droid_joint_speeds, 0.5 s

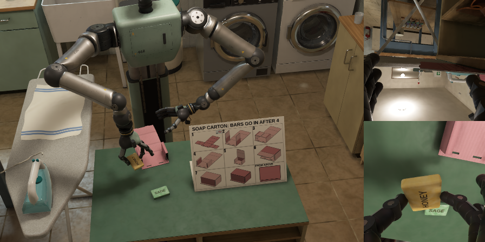R joints 96 43 -108 104 -67 -3 42, 543 -202 125, 11 9 -99, -31 95 5, 45, tips 0 -32 145, 23 78 145, 0 30 147, -23 78 145. L joints 44 53 -125 115 17 14 -64, 213 5 7, 3 -95 -31, 100 3 0, 122, tips 0 71 145, 23 -69 147, 0 -69 147, -23 -69 146. Torso joints 795. Base. Camera 1971 -324 1561, -73 18 -66, 27 96 -4

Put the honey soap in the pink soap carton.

[0.06, 0.12, -0.05, 0.25, 0.24, 0.23, -1.02, 0.76, 0.000, 0.000, 0.000, 0.000, 0.000, 0.000, 0.000, 0.000, 0.000, 0.000, 0.000, 0.000, 0.01, 0.01, 0.00, 0.03, -0.01, -0.01, 0.00, 0.03, 0.000, 0.000, 0.000, 0.000, 0.000, 0.000, 0.000, 0.000, 0.000, 0.000, 0.000, 0.000, -0.008, 0.000, 0.000, 0.000]
